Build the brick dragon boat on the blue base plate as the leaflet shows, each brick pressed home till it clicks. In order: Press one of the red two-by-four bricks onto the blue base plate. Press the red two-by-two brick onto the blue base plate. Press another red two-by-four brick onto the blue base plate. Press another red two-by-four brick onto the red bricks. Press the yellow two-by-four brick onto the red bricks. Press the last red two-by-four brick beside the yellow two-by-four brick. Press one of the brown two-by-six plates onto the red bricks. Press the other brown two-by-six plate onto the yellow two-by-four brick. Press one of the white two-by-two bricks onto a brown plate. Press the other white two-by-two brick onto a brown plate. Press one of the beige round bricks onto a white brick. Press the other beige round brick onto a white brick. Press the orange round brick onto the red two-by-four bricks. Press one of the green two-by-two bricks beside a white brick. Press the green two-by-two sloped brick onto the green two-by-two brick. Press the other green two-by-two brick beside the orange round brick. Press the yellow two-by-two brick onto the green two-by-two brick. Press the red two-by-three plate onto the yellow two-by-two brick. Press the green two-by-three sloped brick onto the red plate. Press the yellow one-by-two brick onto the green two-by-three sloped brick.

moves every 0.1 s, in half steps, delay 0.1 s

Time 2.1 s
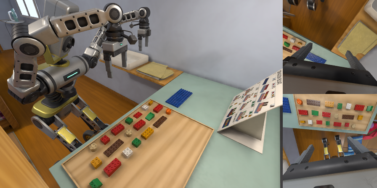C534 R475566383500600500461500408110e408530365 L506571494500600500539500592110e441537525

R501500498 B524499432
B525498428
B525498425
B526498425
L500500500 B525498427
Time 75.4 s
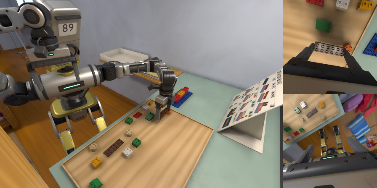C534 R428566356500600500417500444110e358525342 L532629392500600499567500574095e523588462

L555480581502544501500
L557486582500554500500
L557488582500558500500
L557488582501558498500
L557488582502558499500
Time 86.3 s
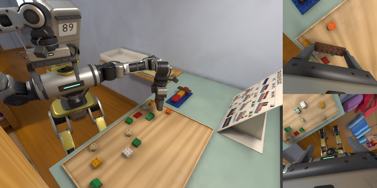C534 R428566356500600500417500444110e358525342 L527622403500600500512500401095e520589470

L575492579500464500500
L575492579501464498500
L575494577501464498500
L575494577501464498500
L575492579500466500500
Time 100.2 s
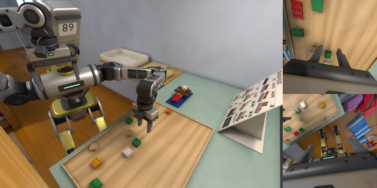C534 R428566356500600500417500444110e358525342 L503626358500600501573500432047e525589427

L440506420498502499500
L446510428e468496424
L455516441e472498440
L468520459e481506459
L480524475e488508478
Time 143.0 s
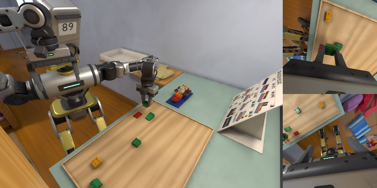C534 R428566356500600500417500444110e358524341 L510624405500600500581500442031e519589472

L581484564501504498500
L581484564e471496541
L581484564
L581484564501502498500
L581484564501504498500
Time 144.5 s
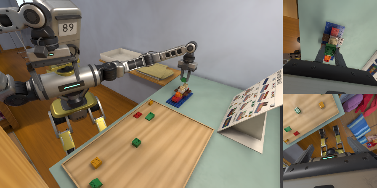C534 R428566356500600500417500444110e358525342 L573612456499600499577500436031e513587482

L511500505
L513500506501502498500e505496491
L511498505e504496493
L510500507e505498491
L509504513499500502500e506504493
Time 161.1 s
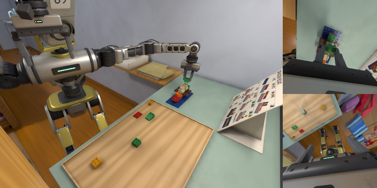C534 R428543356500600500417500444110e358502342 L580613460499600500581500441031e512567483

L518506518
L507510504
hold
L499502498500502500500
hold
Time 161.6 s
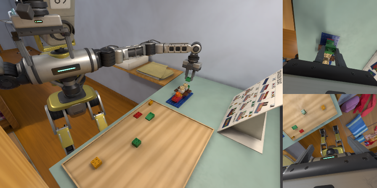C534 R428543356500600500417500444110e358502342 L583615463500600500576500434031e514567481

hold
L500518500
L500536500
L500536500
L500526500
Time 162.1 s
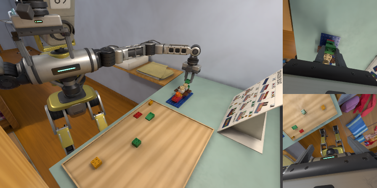C534 R428543356500600500417500444110e358502342 L583620463500600500575500434031e513567481

L499516498
L497512497
L499508498
L500506500
L500510500
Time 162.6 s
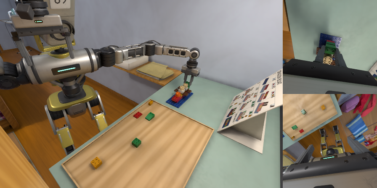C534 R428543356500600500417500444110e358502342 L583624462500600500575500434031e513567482

L500514500
L500520500
L500526500
R504500501
hold
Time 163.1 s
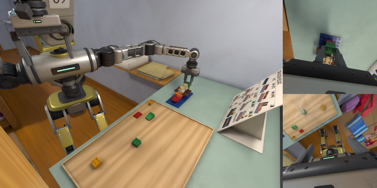C534 R427543356501600500417500444110e358502342 L583624463501600499575499434031e513567482

hold
L500514500
L500502500
L500498500
L500494500
hold
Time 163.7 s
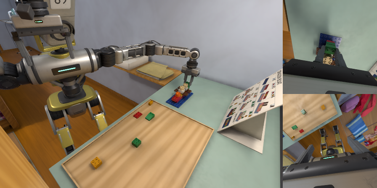C534 R428543356500600500417500444110e358502342 L583624462500600500575500434031e513567482

L501498498
L501502498
L500504500
L500510500
L500516500
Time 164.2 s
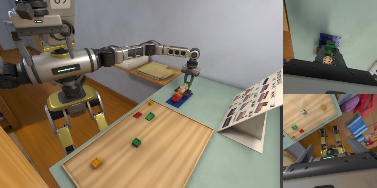C534 R428543356500600500417500444110e358502342 L583624462500600500575500434031e513567482

L500518500
L500522500
hold
hold
L500508500
L500500500501500502516
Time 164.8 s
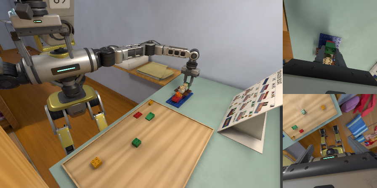C534 R427543356500600500417500444110e358502342 L583625462500600500575500434031e513567482

L500498500
hold
hold
L501496498
L497478495
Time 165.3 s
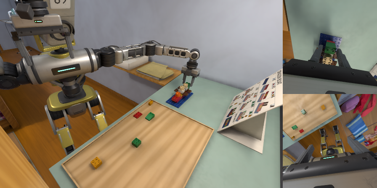C534 R428543356500600500417500444110e358502342 L583625462499600500575501434047e513567481

L489460486
L474454467
L460460446
L446480430
L437498419e491502516
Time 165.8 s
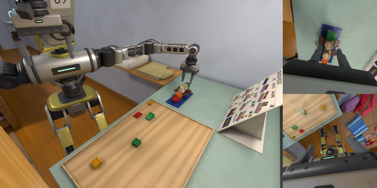C534 R428543356500600500417500444110e358502342 L576615453500600500575500434047e512566484

L433508416e493504510
L432510413498498499500e502504501
L433512411
L432512413
L434512414
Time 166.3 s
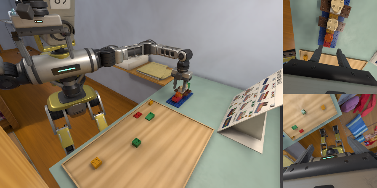C534 R428543356500600500417500444110e358502342 L557617429501600500576499435047e511567485

L434512412499498502500
L433512411
L434512414
L433512416
L433512416499498502500
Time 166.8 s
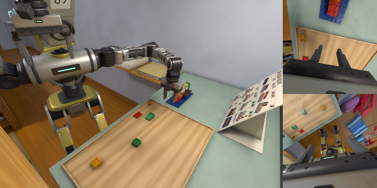C534 R428543356500600500417500444110e358502342 L539620405500600500577500436047e517568476

L434510414e531502430
L434510414e527502423
L434510414e523506415
L434512414500498500500e519508410
L434510414e513502406
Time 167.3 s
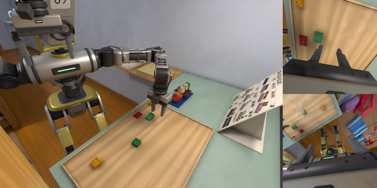C534 R428543356500600500417500444110e358502342 L520623381500600501577500436047e524570456

L434512414
L434512414
L435512416498498499500
L443514427
L453520440
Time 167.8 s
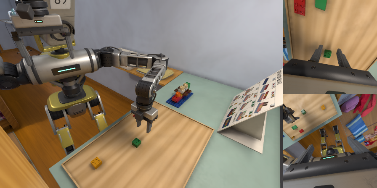C534 R428543356500600500417500444110e358502342 L502626358500600500578500438047e525572428

L468526459
L481526473
L491514487
hold
hold
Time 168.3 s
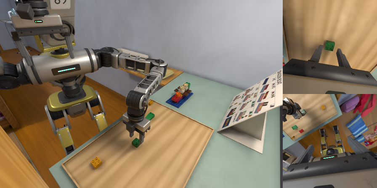C534 R428543356500600500417500444110e358502342 L496631349500600500578500438047e522575416

hold
hold
L500518500
L500534500
L500534500
L500526500
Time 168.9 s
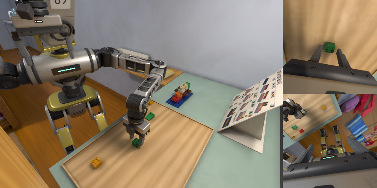C534 R428543356500600500417500444110e358503342 L496636349500600500578500438047e522577416

L499516502
hold
hold
L500500500500500500460
L500500500500500500460
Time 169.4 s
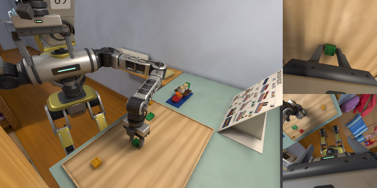C534 R428543356500600500417500444110e358503342 L495639350500600500578500438044e522578417

L500500500500500500469
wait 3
L501502498
hold
L500502500
hold
hold
L503482505
L509460513e507476512
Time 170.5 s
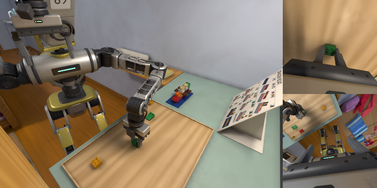C534 R428543356500600500417500444110e358503342 L496639350500600500578500438031e522578416

L522450530e514470538
L535454550
L549464567
L557474575
L560482580
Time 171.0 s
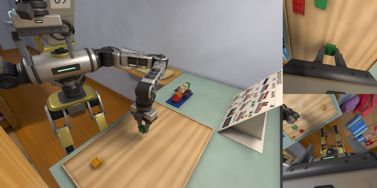C534 R428543356500600500417500444110e358502342 L505627362500600499578499438031e525572429

L559486582502502501500
L559488582
L561488583
L561488583500502500500
L559488582
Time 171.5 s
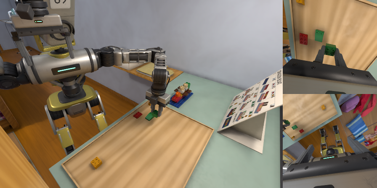C534 R428543356500600500417500444110e358502342 L522623385500600500578500437031e525570455

L559488582
L561488583502502501500
L561488583
L559488582
L561488583501502498500
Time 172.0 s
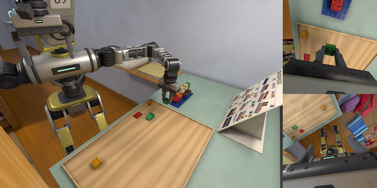C534 R428543356500600500417500444110e358502342 L538620408499600500576501435031e517568475

L560488580
L554490572
L546494564500502500500e485502523
L536502548e491504516
L525508535e493502510
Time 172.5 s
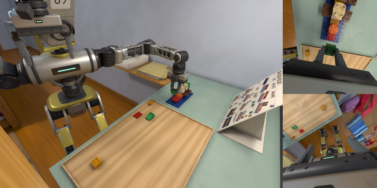C534 R428544356500600500417500444110e358502342 L553617428499600500575500434031e510567486

L513510519e496500505
L505512506e499502502
hold
hold
hold
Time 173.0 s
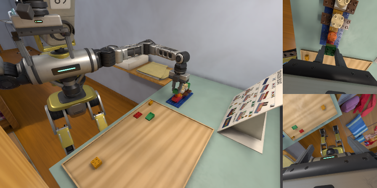C534 R428543356500600500417500444110e358502342 L555620432500600500575500434031e509567487

L501518498
L501534498
L500534500
L499526502
L501518502
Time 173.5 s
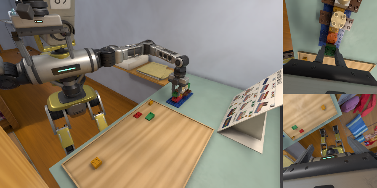C534 R428543356500600500417500444110e358502342 L556626431500600500575500434031e510567487

L503512503
L503508503
L501506502
L500510500
L500514500
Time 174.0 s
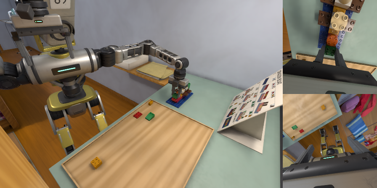C534 R428543356500600500417500444110e358502342 L556629432500600500575500434031e510567487

L500518500
L500522500
hold
hold
L500508500
L500500500500502500516
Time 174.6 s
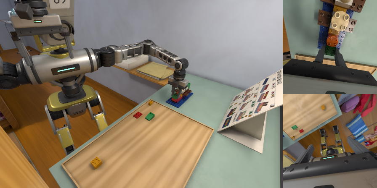C534 R427543356500600500417500444110e358502342 L556630432500600500575500434031e510567487

hold
hold
hold
L498496499
L492480491
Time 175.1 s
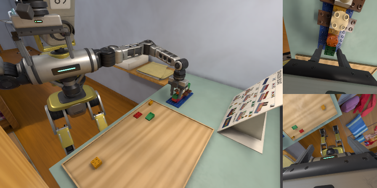C534 R428543356500600500417500444110e358502342 L556630432500600500575500433047e509567487

L484462483
L465464463
L446476442
L434488428502498501500
L427498422
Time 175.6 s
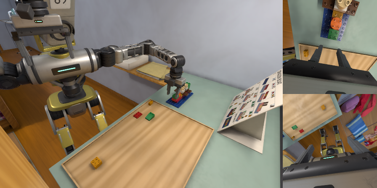C534 R428543356500600500417500444110e358502342 L547622422501600500575499434047e510567485

L426504420
L426506420
L426504420
L423504421499498502500e533506437
L423506421e532502426
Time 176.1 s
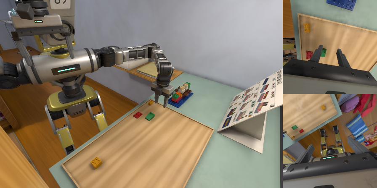C534 R428543356500600500417500444110e358502342 L526623400500600501575500434047e518569473

L426506420e530502419
L426504420
L426502420
L426504420
L426506420
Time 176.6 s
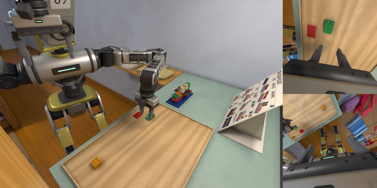C534 R428543356500600500417500444110e358502342 L505624377500600501576500435047e526570449

L424504419498498499500
L424504419e486498392
L423504421e477500395
Re501496498 L425504421e468504397
L426506420
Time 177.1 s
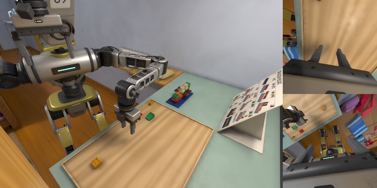C534 R428543356500600500417500444110e358502342 L484625355500600500576500436047e523571418

L426506420
L426502420498498501500
L425506421
L435510431
L446514442500500500500e448500445
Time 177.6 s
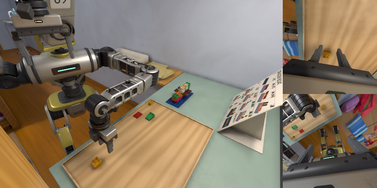C534 R428543356500600500417500444110e358502342 L463627333500600500577500436047e509573392

L464520460
L478524475
L491516489
hold
hold
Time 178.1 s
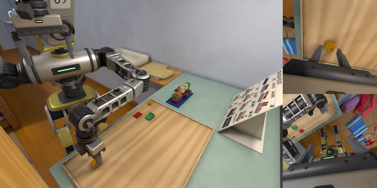C534 R428543356500600500417500444110e358502342 L456631325500600501577500436047e499575382

hold
hold
L500516500
L500532500
L500534500
L501528498
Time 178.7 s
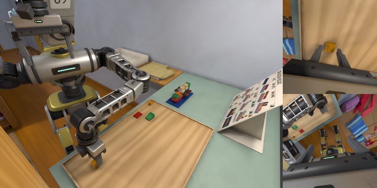C534 R428543356500600500417500444110e358502342 L456635325500600500577500436047e499577383

L500516500
hold
hold
L500500500500502500460
L500500500500502500460
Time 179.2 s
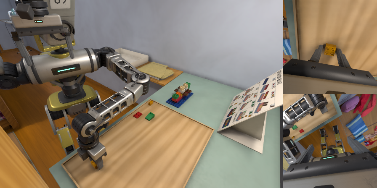C534 R428543356500600500417500444110e358502342 L456639325500600500577500436047e499579383

L500500500500500500460
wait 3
L500502500
hold
hold
L505480504
L513458512
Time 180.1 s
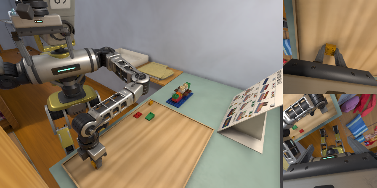C534 R428543356500600500417500444110e358502342 L456638325500600501577500436031e499579383

L529450529
L546454549
L562464564e560478564
L570476575e564482580
L574484580e558488586
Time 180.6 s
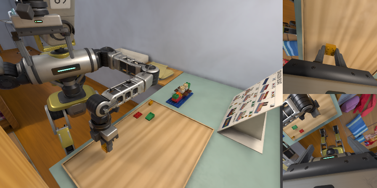C534 R428543356500600500417500444110e358502342 L468627338500600500577500436031e510573393

L576486581
L576488581
L574488580
L574488580
L575488579
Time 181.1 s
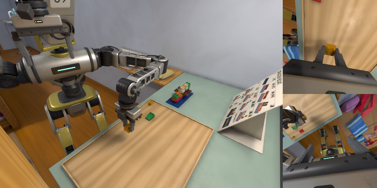C534 R428543356500600500417500444110e358502342 L488623360500600500577500436031e523571420

L575488579
L576488581
L576486581500502500500
L574486580
L575488579
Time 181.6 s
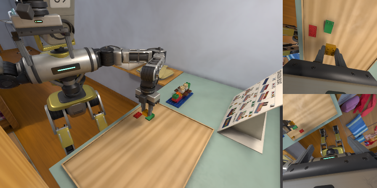C534 R428543356500600500417500444110e358502342 L509619382500600499576500435031e526569450

L575488579
L575488579
L575488579
L574486580
L574486580e470500552
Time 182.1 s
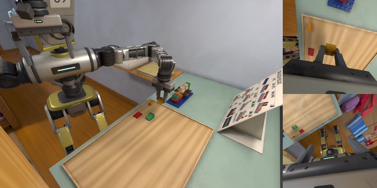C534 R428543356500600500417500444110e358502342 L530616404499600500576500435031e518567473

L575488579e475502543
L575488577e480502534
L566490572e484500525
L556494563e489500517
L545500547e493500510
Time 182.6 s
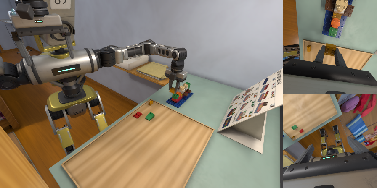C534 R428543356500600500417500444110e358503342 L550613425499600500576500435031e511567485

L532506532
L518512518
L505514506
hold
hold
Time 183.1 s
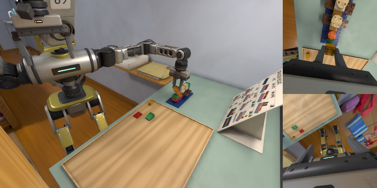C534 R428543356500600500417500444110e358503342 L556615431500600500576500435031e510567486

hold
L500518500500502500500
L500536500
L500536500500502500500
L500526500
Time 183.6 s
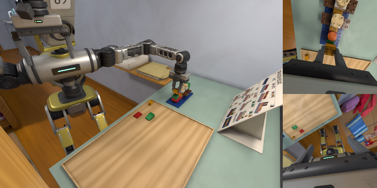C534 R428543356500600500417500444110e358503342 L556620431500600500575500434031e510567487

L501518502
L503512505
L503508503
L502506501
L500510500
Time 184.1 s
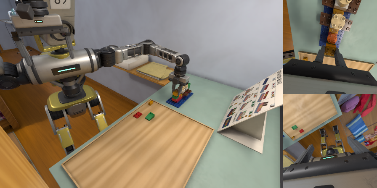C534 R428543356500600500417500444110e358503342 L556624432500600500575500434031e509567487

L500514500
L500520500
L500522500
L500520500
hold
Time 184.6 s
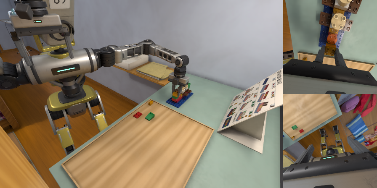C534 R427543356500600500417500444110e358502342 L556625432500600500575500434031e509567487

hold
L500510500
L500502500499500502516
L500500500
L500500500500500500500
hold
L500496500
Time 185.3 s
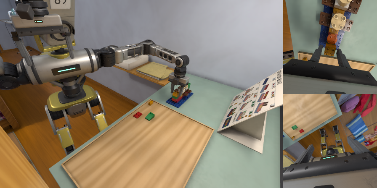C534 R428543356500600500417500444110e358503342 L556625432500600500575500434047e509567487

L498480499
L493460496
L477452487
L457454475
L437474465
